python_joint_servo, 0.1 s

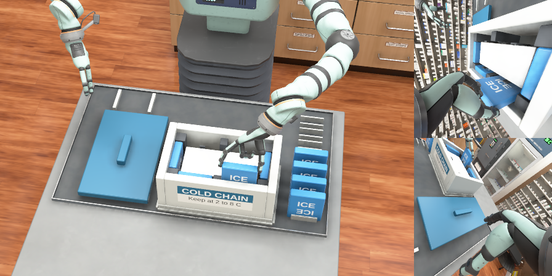R joints 62 103 -54 117 114 -56 23, 453 -348 202, 0 0 -100, 90 43 0, 81, tips 13 -16 101, 17 93 103, 3 95 103. L joints 84 44 -60 61 116 -66 -65, 686 139 189, 62 7 -79, 10 98 16, 45, tips 16 -11 106, 16 -29 61, 2 -110 99. Torso joints 277. Base. Camera 1768 199 1579, -64 -10 -76, -15 99 0
right.servo_j([1.081, 1.801, -0.941, 2.039, 1.988, -0.978, 0.399])
right.gripper.move(0.081)
right.move_thumb(0.013, -0.016, 0.101)
right.move_index(0.017, 0.093, 0.103)
right.move_middle(0.003, 0.095, 0.103)
left.servo_j([1.459, 0.768, -1.042, 1.056, 2.031, -1.148, -1.131])
left.gripper.move(0.045)
left.move_thumb(0.016, -0.011, 0.106)
left.move_index(0.016, -0.029, 0.061)
left.move_middle(0.002, -0.110, 0.099)
torso.move(0.277)
base.move(0.000, 0.000, 0.000)

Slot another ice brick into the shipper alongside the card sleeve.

right.servo_j([1.081, 1.802, -0.941, 2.039, 1.989, -0.978, 0.398])
right.move_index(0.017, 0.094, 0.101)
right.move_middle(0.004, 0.095, 0.103)
left.servo_j([1.422, 0.735, -1.039, 1.016, 2.029, -1.143, -1.161])
left.gripper.move(0.031)
left.move_thumb(0.015, -0.030, 0.103)
left.move_middle(0.003, -0.096, 0.105)
